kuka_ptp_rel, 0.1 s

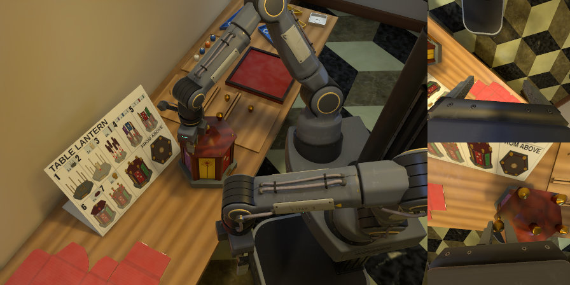R joints 3 32 20 96 -34 63 -120, 476 -161 1030, 0 0 -100, -46 -89 0, 23. L joints -10 15 -2 96 -20 73 15, 435 222 1124, 0 0 -100, 0 100 0, 110. Torso joints 575. Base. Camera 556 573 1987, -12 -60 -79, -98 20 0

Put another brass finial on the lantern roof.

R: PTP_REL {A1 0.07, A2 0.26, A3 -0.10, A4 0.00, A5 -0.14, A6 -0.27, A7 0.01}
R: GRIP(0.0)
